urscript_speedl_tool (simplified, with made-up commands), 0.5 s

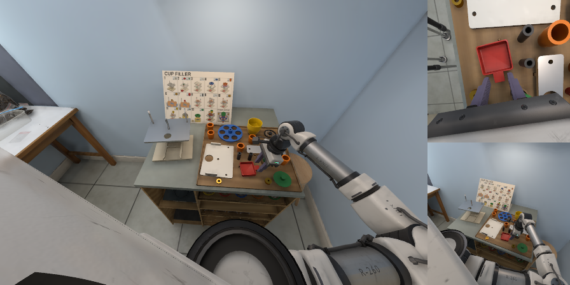R 208 553 361, -27 96 -1, -6 -1 100, 38. Base. Camera 1400, 0 74 67, 100 0 0

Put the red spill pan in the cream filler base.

speedl(in_tool([-0.008, 0.000, 0.030, 0.00, 0.00, 0.00]), a=5)
rq_move(168)
set_base([0.000, 0.000, 0.000])
